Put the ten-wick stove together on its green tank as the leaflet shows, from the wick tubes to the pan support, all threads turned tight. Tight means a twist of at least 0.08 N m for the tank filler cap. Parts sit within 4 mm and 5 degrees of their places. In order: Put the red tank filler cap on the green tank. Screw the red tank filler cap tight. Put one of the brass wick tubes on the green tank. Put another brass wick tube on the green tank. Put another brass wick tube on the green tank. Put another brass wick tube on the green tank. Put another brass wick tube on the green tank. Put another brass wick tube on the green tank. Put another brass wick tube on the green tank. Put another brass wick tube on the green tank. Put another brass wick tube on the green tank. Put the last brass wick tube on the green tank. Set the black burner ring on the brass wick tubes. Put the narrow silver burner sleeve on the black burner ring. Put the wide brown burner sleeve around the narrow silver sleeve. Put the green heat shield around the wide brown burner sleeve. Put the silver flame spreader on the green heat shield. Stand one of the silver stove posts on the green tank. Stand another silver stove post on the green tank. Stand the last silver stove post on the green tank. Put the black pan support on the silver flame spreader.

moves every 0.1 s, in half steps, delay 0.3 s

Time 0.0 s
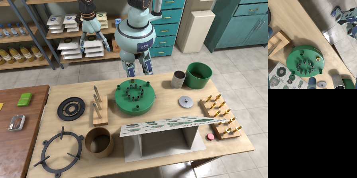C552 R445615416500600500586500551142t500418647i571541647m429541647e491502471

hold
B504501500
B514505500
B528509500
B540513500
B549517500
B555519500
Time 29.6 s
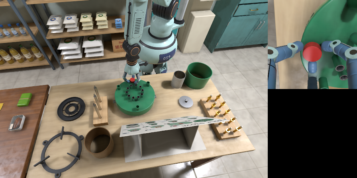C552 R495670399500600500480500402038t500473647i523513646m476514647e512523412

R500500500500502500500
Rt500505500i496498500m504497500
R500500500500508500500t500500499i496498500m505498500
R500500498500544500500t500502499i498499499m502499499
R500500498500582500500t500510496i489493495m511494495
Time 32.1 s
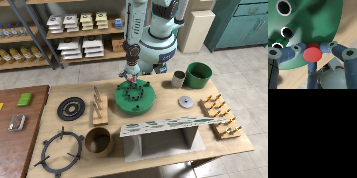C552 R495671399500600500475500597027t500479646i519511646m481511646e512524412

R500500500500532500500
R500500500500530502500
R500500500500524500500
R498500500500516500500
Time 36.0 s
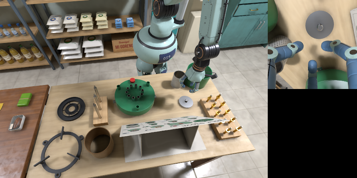C552 R580658373500600500432500427038t500473646i524513647m477514646e567518413

R581500475500432500500
R571504477500440500500
R554514482500454498500
R531518490500474498500
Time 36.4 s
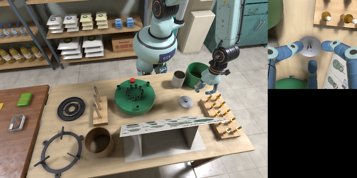C552 R598657367500600500479500402038t500473646i524513647m477514646e576523412

R514510497500488498500
hold
hold
hold
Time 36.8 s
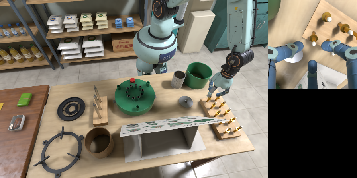C552 R609660363500600500513500401038t500473646i524513647m477514646e583528409

R502508500t500504500i496498500m503498500
R502518502
R502522502t500504500i496498500m503498500
R500520500t500504500i495498500m503498500
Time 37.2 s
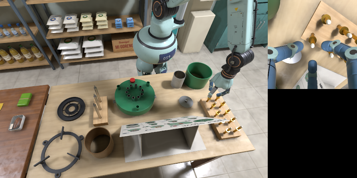C552 R610660364500600500515500401038t500473646i524513647m477514646e583528409

R500518500t500504500i496498500m503498500
R500516500498500500500t500504500i496497500m504498500
R500514500t500504500i496497500m504498500
R500512500t500504500i495497500m504498500
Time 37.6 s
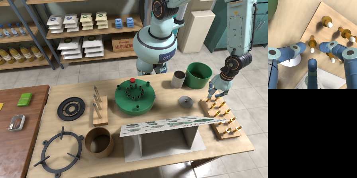C552 R610664364500600500514500401028t500478646i519511647m480512646e584531408

Rt500504500i495497500m504498500
R500502500t500504500i495497500m504498500
Rt500504500i495497499m504497500
Rt500504500i495497499m504497500
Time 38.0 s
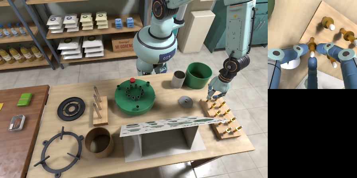C552 R610667364500600499515499401018t500483646i514508647m484509646e585533407

Rt500504500i495498500m504497500
R500496500t500502499i496498498m504498498
R500472500t500508495i489494492m511493492
R496444501t500514491i482490486m518489487
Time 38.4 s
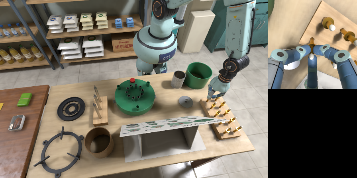C552 R610668364500600499514499401008t500488647i509505647m488507647e585533406

R482436503t500515491i482490486m519489487
R466442502t500514492i483490488
R438458503
R412470506
